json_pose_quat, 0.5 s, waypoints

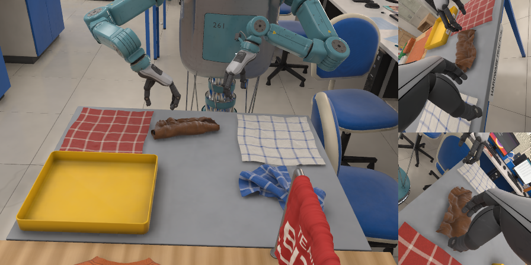R 492 -234 87, 5 -4 -100, 4 100 -4, 62, tips 15 10 124, 21 86 125, 4 87 125. L 375 20 90, -2 11 -99, -75 66 9, 67, tips 15 -6 125, 21 -88 126, 4 -88 125. Base. Camera 1530 -127 685, -83 2 -56, -1 100 5
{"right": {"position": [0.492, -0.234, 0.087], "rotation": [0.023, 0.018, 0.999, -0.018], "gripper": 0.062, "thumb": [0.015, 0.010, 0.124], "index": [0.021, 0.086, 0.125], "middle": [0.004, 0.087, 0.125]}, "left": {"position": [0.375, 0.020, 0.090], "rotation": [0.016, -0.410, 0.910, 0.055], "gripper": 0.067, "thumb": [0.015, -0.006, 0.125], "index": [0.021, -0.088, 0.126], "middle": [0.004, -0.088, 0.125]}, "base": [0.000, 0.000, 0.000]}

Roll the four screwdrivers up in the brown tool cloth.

{"right": {"position": [0.522, -0.229, 0.085], "rotation": [-0.031, 0.312, 0.949, 0.037], "gripper": 0.066, "thumb": [0.015, 0.006, 0.124], "index": [0.021, 0.088, 0.125], "middle": [0.004, 0.088, 0.125]}, "left": {"position": [0.440, -0.029, 0.086], "rotation": [-0.020, -0.622, 0.782, -0.029], "index": [0.021, -0.087, 0.126], "middle": [0.004, -0.087, 0.125]}}
